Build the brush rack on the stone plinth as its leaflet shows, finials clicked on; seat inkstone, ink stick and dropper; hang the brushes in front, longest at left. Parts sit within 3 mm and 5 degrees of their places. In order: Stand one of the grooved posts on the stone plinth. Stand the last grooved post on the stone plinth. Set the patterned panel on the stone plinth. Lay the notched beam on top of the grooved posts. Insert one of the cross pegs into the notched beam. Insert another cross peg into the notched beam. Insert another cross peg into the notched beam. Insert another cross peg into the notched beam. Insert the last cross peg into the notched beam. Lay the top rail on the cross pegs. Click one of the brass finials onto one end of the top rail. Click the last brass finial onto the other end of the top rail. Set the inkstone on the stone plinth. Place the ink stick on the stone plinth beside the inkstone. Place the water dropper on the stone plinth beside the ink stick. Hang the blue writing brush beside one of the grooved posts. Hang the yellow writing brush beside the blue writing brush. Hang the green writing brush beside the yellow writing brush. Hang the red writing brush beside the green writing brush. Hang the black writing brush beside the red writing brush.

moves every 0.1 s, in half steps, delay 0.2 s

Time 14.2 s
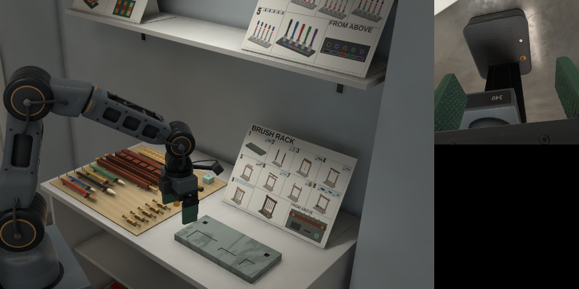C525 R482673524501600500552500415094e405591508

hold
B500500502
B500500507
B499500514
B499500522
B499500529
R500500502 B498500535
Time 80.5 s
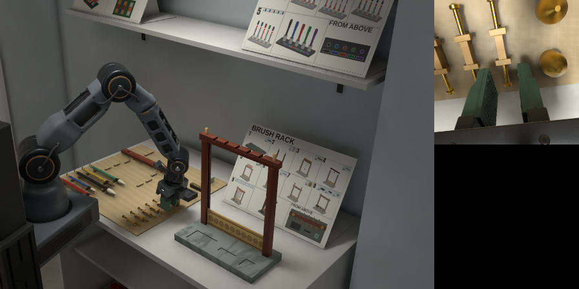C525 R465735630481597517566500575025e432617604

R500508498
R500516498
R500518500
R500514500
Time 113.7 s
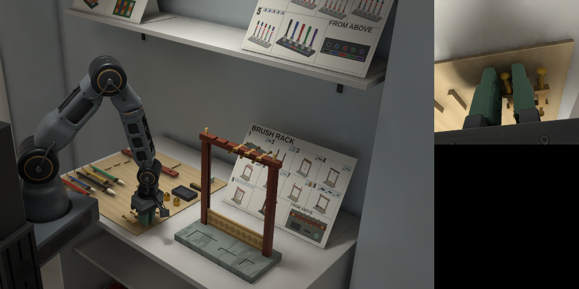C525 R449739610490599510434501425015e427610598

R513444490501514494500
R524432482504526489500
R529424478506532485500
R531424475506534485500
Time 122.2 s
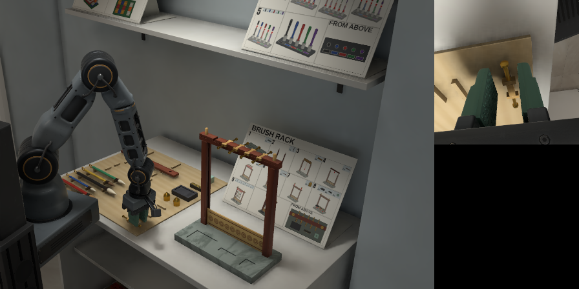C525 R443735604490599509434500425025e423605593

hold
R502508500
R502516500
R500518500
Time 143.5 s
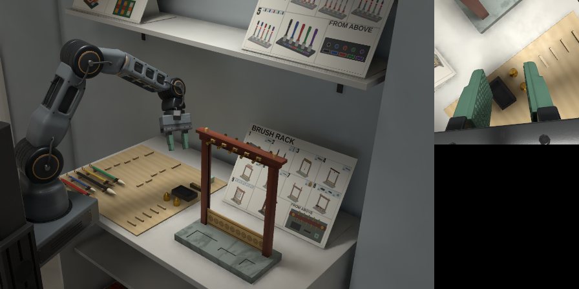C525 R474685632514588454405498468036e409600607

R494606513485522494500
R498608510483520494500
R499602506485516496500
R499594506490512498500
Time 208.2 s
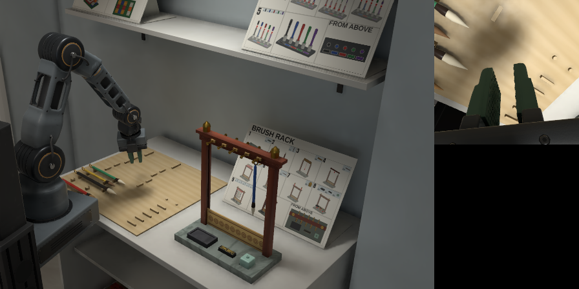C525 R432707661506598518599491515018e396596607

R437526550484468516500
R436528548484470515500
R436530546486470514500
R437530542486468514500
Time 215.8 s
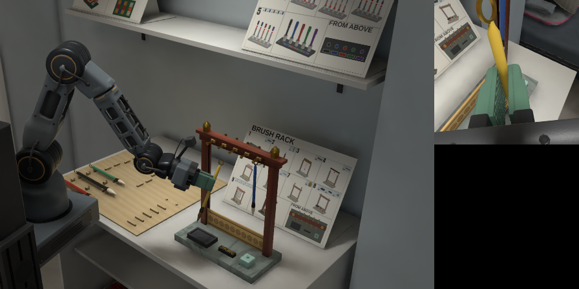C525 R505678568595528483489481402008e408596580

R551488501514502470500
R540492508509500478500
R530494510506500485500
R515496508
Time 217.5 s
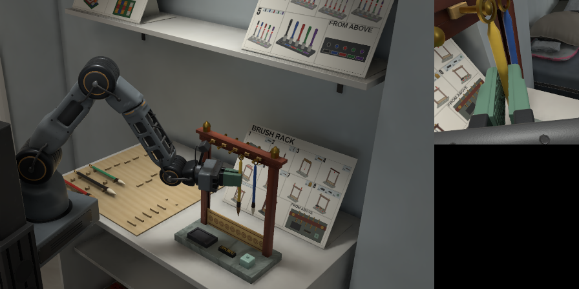C525 R523674571597500478478500403008e426606582

R505506507
R505504505
hold
hold
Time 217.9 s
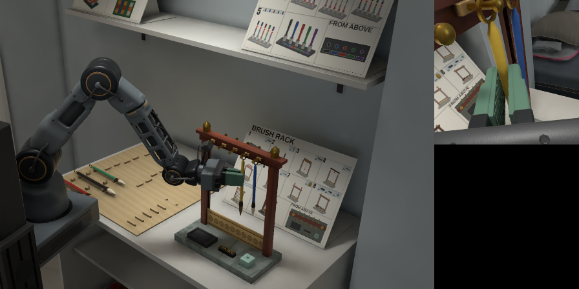C525 R525675572597500478478500403008e427607583

R500500500500500500511
hold
hold
hold
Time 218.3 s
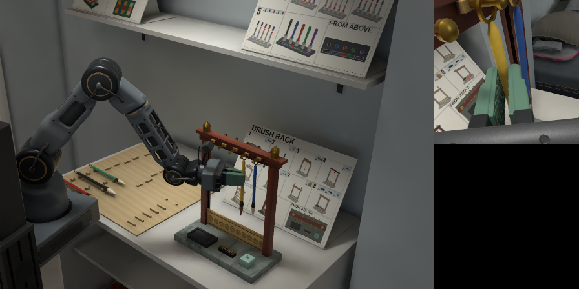C525 R525675573598500478478500402008e427607583

hold
hold
R482500503498498500500
R464498505497496505500
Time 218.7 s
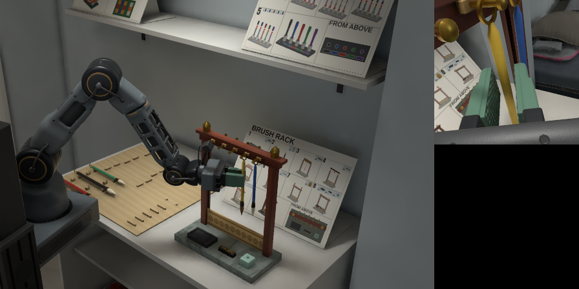C525 R525675573597500478478500403019e427607583

R453494509490492512500
R451494509483486519500
R448496516481482523500
R445498524481480523500
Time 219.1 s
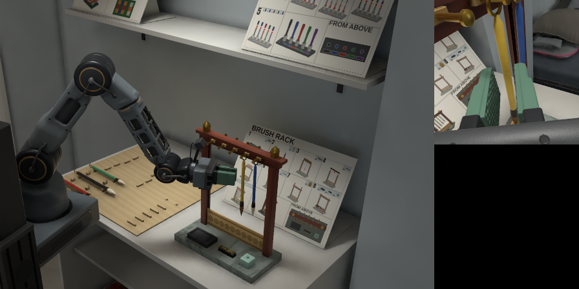C525 R516675574598506484484491402019e420602582

R442500535481476525500
R443502541483474525500
R445504549485474524500
R445508555487474524500
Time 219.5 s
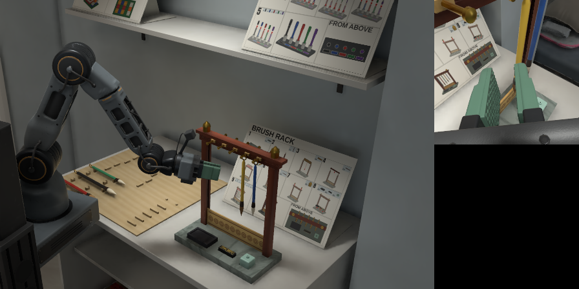C525 R506674580598520496501478402019e410596582

R446512561487472524500
R445514563487472524500
R447516564487474524500
R447518566485474524500
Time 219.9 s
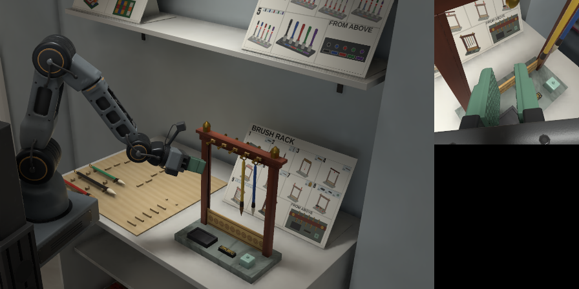C525 R494676592592537512524471407019e397592583

R449520568485474524500
R451520568485476524500
R454520570483476525500
R456522569483476525500
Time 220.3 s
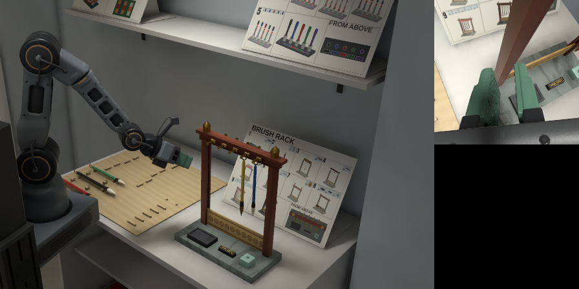C525 R481681608579557524548467419019e387590584

R456522569483474523500
R456524569481474523500
R456524569481474523500
R454524572481474521500
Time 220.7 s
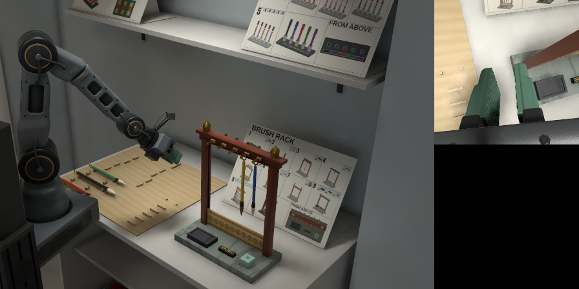C525 R472686622562573528568468434019e386590585

R452524570483474521500
R450526570483474521500
R449526568483472521500
R449524566483470521500
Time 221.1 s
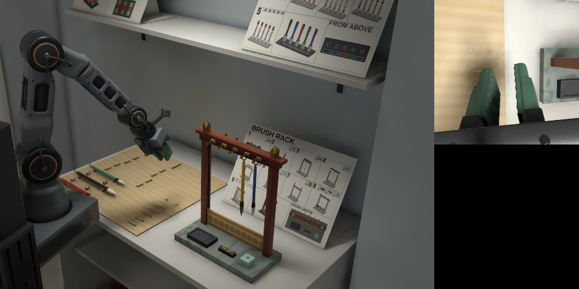C525 R463690634547584527581471450019e387590588

R449522564485470518500
R449524564485470518500
R449524562487470518500
R446524559487470518500
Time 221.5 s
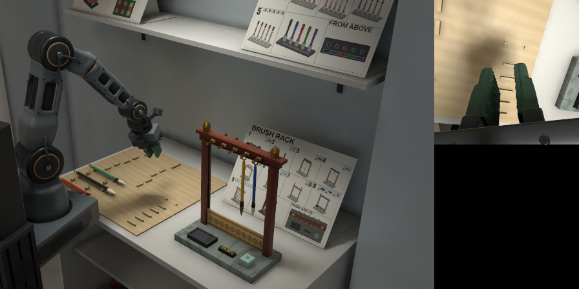C525 R452695648529593524593478472019e391592594

R446524557487470518500
R444524557487470518500
R443524555488468518500
R443524553488468518500
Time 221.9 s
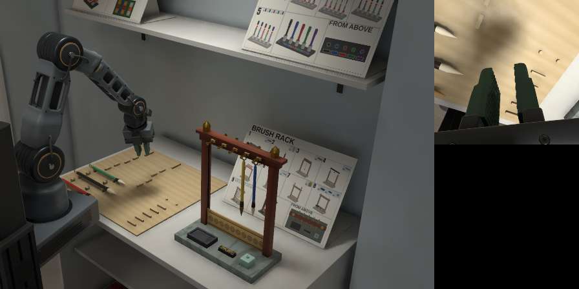C525 R441700661512598518599489496019e395594603

R443526551488468518500
R443526549490468516500
R442528547490468516500
R442528547490466516500
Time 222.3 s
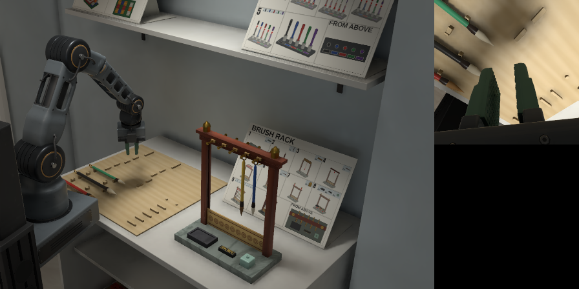C525 R429706673495599510598503520019e397599613

R442530545488466516500
R444532543488468514500
R443536541490466514500
R445538538490466512500
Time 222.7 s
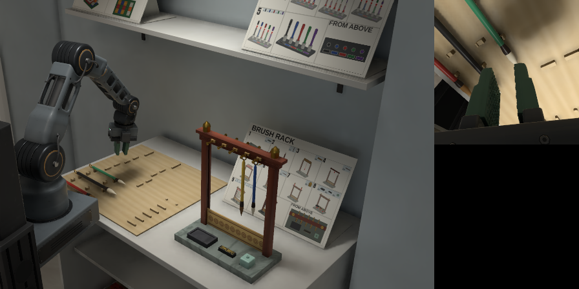C525 R416712682483599499589516542019e398606625

R447540536487466510500
R450544534487468510500
R455552527489470508500
R461556520491474505500
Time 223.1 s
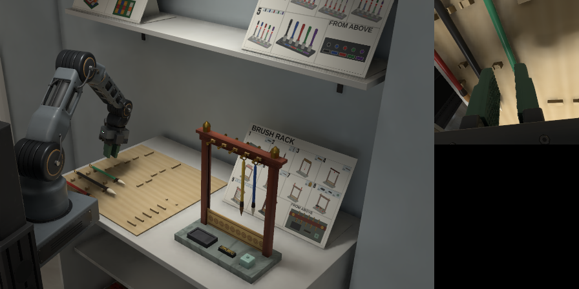C525 R405720691478596485574527561019e396615637

R473550508494484503500
R486538498498492500500
R495520495500498500500
hold
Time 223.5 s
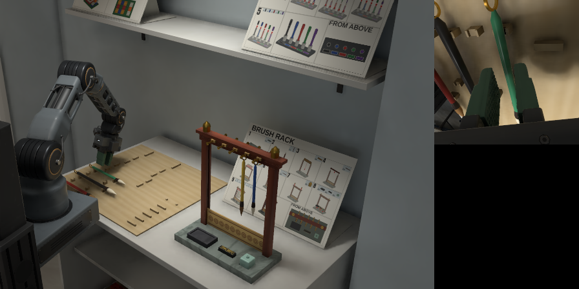C525 R397731694477594475563534570019e393627646

hold
hold
hold
R498510498
R495520495
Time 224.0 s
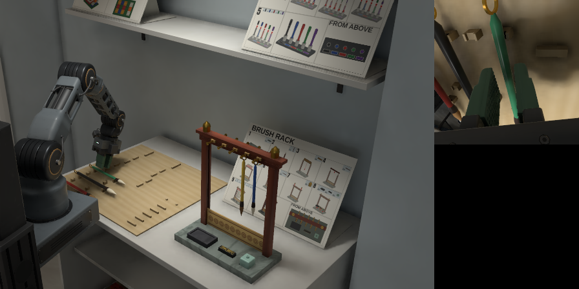C525 R397733694478594475562534571019e393628647

R493526493498500500500
R493522493
R495514497
hold
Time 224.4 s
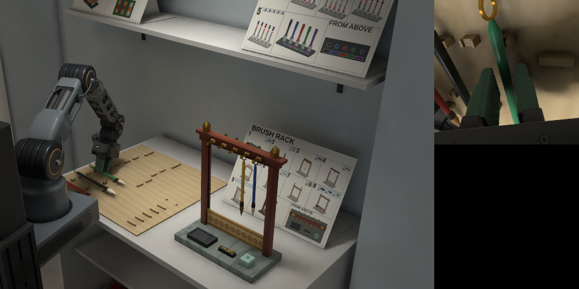C525 R396737693477594474562534570019e393630648

hold
R502500500500500500481
hold
hold
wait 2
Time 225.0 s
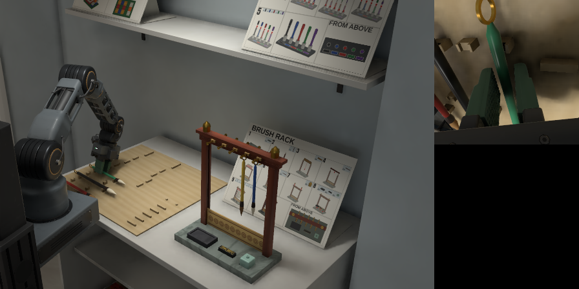C525 R396738692477594474562534570014e393630649

hold
hold
hold
R500482500
R502462498500502500500
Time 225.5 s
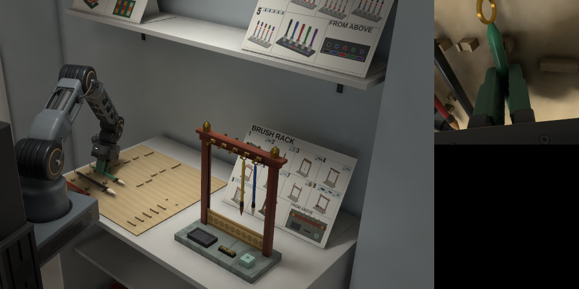C525 R396738692477594474562534570009e393630649

R517450489504514499500
R532450481506526499500
R545452475508534499500
R550454472508536497500
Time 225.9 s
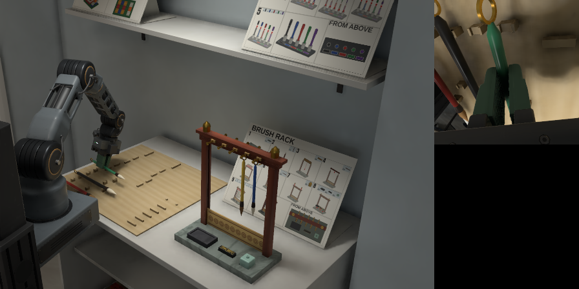C525 R398730691476595478567533566009e393625646

R554456468507538495500
R554458466507538495500
R555458464509538493500
R559460461509536491500
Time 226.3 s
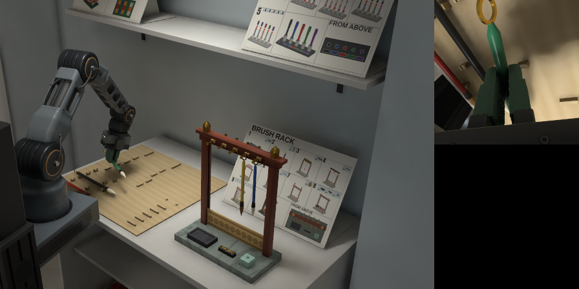C525 R409721684474596490584527547009e398615636

R558462457509536491500
R558464455509536491500
R557466451508536489500
R559466449508536487500
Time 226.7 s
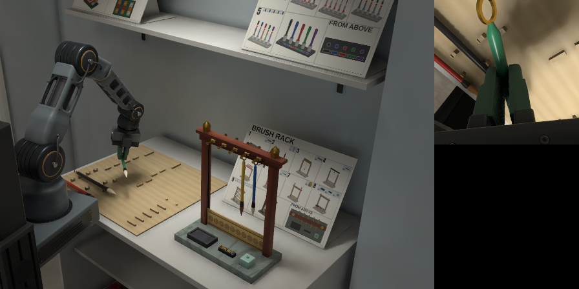C525 R423711674480598505596518521009e401604620

R559468447510536486500
R556470443510536486500
R554474441508534485500
R556474439508534485500
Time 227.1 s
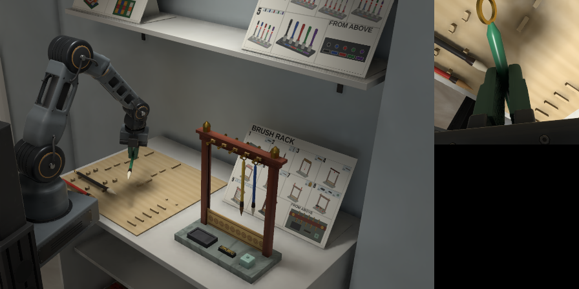C525 R433705664491598515600510499009e400599611

R553476437508534485500
R551476436508534485500
R551476434508534483500
R551478432507534481500
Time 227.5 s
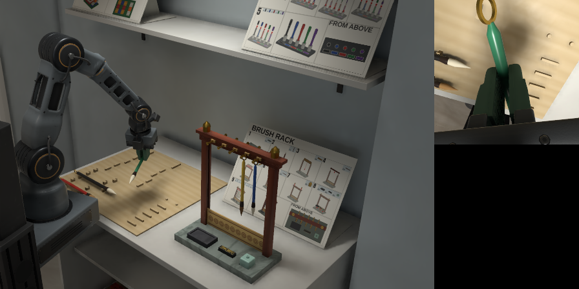C525 R446699649508597523596498471009e395593598

R548480430507534481500
R546480428507534481500
R546480426509534480500
R544480427509532480500
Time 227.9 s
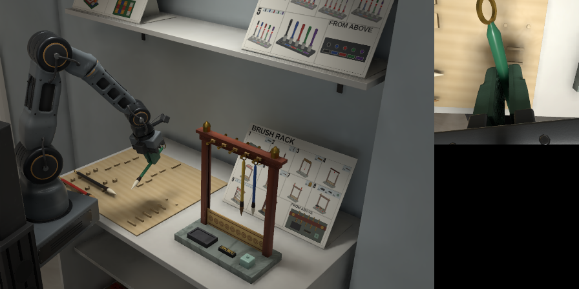C525 R455695636525594524586490450009e392591591

R543482425507532479500
R543482425507532479500
R541482425507532479500
R541482423509530476500
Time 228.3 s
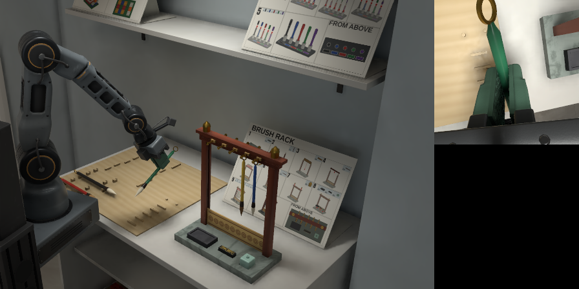C525 R464691620544587522569482430009e386590586

R541482423509530476500
R543482423509530476500
R543482423508528474500
R543482425510528474500
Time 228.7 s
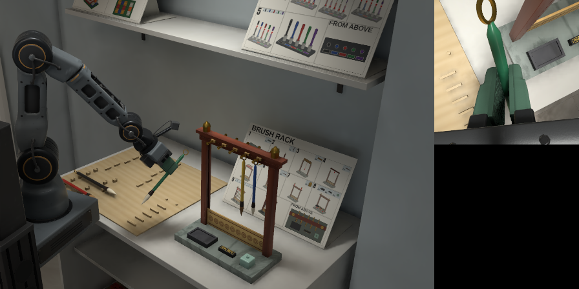C525 R473687604562577515548477415009e383589583

R546482426512528472500
R548482430510526472500
R551484438510524472500
R554484443512522470500
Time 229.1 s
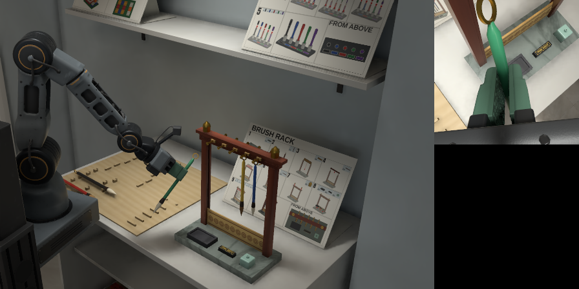C525 R482683589578562506526477406009e385590582

R557486451513520468500
R559486459513518468500
R558488469513518468500
R557488475513516466500
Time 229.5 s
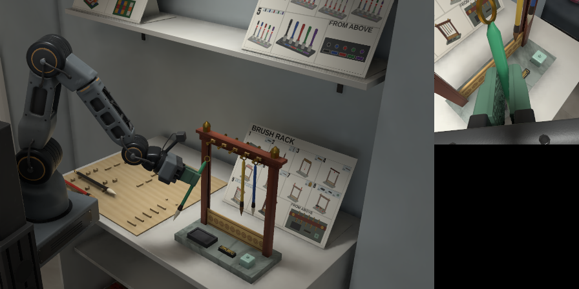C525 R493680577590543498506483402009e395591581

R555488486511516464500
R551488492509516466500
R545488503507514467500
R536486509505512469500
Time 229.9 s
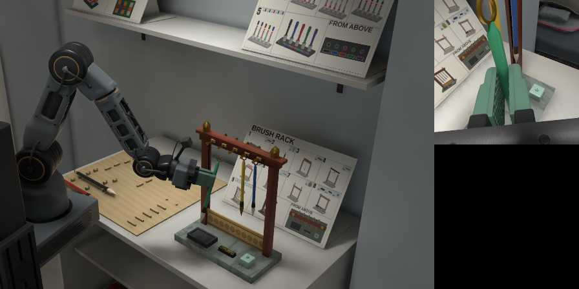C525 R507677572598517488489493401009e412597580

R528490514505508477500
R520492515504506485500
R512496510
hold
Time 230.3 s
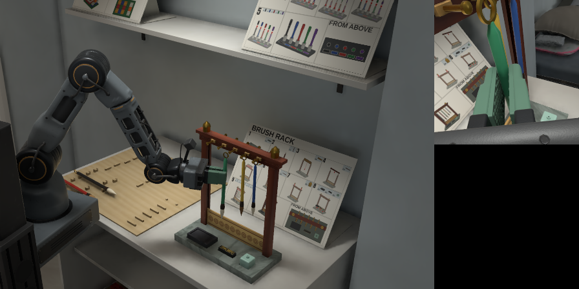C525 R513674575598501482482500402009e420602583

hold
hold
hold
R500500502500504500500
R503500506500508500500
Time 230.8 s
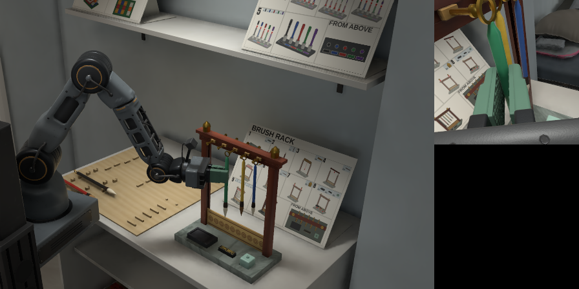C525 R514674575598500481481500402009e421602583

R505500509500508500500
R507500509
R507500509
R507500509
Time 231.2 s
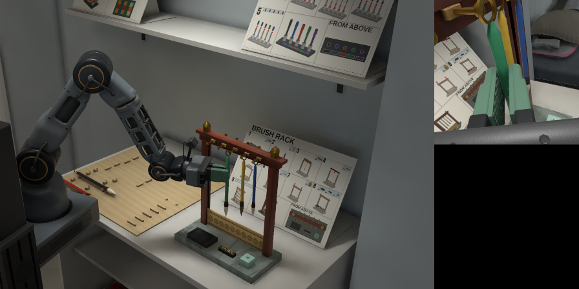C525 R514674576597500477477500403009e421603585

R507500509
R507502509
R507504507
R507506507
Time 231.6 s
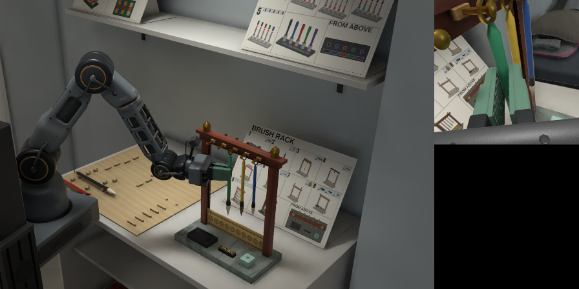C525 R516674578597500477477500403009e422604586

R505504505
hold
hold
R500500500500500500511
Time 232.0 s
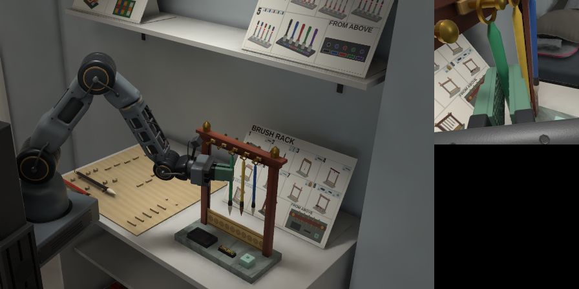C525 R517675580597500477477500403009e423604587

hold
hold
hold
hold
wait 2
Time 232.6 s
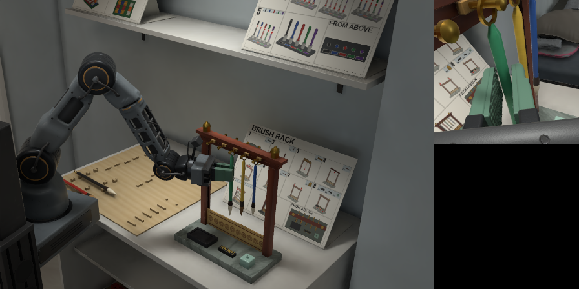C525 R517675580597500477477500403019e423604587

hold
R482502505498498502500
R467504509495496507500
R462506514490492516500
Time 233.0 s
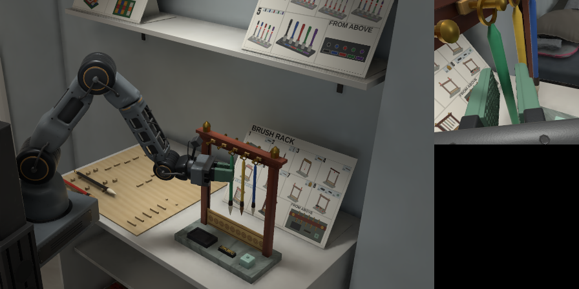C525 R517675580597500477477500403020e423604587

R464510515485488522500
R462514518482484527500
R462516518482482529500
R461514520480482527500
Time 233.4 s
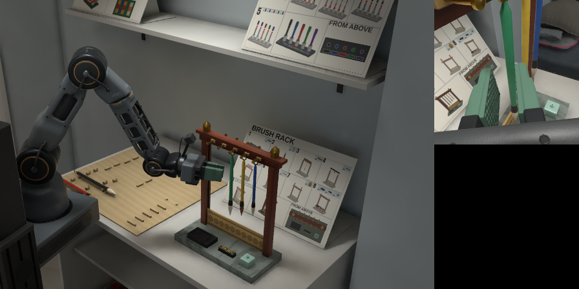C525 R508678583598513485486487402020e415599586

R459514522480480527500
R455516527480480527500
R455516527480480527500
R456514531482478527500
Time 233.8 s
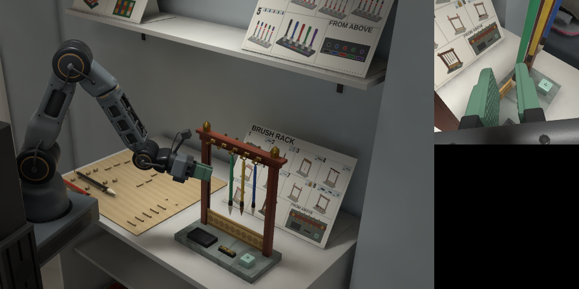C525 R500680587595529494502473404020e408596585

R454514533481476525500
R453516535481476525500
R453516539483476525500
R454516543483474525500
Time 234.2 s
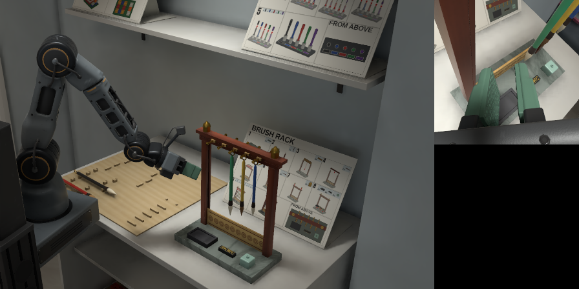C525 R490684594588547503524462411020e399592585

R452516547485472524500
R453518551485472524500
R453518553487474524500
R452518558490472526500
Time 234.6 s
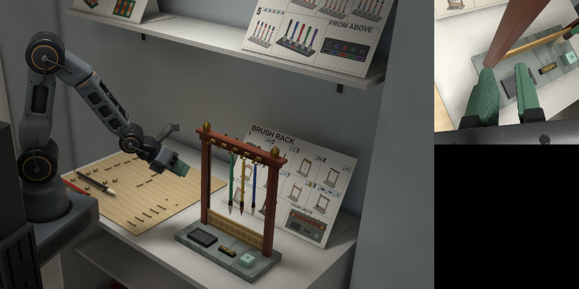C525 R480687604577563513547459422020e391590585

R450520560490470526500
R451520562489470524500
R449518564491470524500
R447518564491472524500
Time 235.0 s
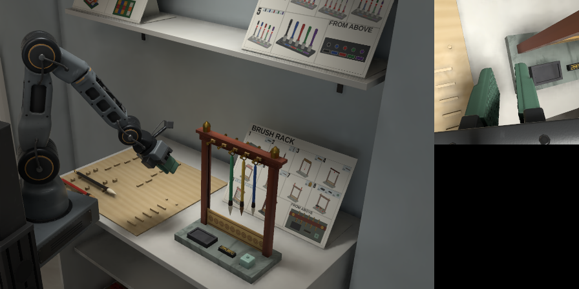C525 R470692616560577521569463438020e388590585

R445520565491470524500
R443520565492470526500
R439520566492470526500
R438520562491470524500
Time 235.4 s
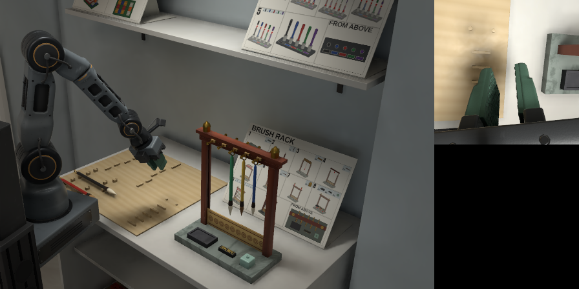C525 R457697631538589527588475460020e389590588

R436520560491470524500
R434522558491470524500
R434522556489468522500
R433524550489470522500
